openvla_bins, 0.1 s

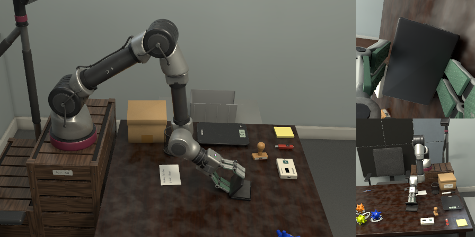R 207 225 1823, 81 55 19, -57 66 50, 77. Camera 1184, 3 -85 -52

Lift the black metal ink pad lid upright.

127 128 128 128 128 128 198
